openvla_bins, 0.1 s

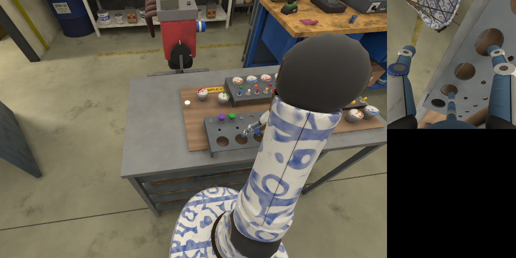R 278 47 713, 0 67 74, -13 -73 67, 142, tips 0 -82 147, 71 41 147, -71 41 146. Base. Camera 1542, 0 -60 -80

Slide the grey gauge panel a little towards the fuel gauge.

128 129 130 128 128 128 255 128 128 128 128 128 128 128 128 128 128 128 128
